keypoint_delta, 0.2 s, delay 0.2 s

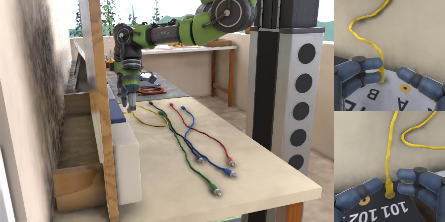R -186 307 1188, -3 97 -23, 28 -22 -93, 20, tips 0 -19 129, 12 18 131, -12 18 130. L -140 308 1022, -17 95 28, 24 31 -92, 19, tips 0 19 130, 12 -17 131, -12 -17 130. Base. Camera 395, -1 30 95, 100 3 0

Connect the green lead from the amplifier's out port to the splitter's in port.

R558489504503501526478502505t500496500i500504500m500504500 L574488425515504474480504479t500504500i500494500m500494500 B500500500
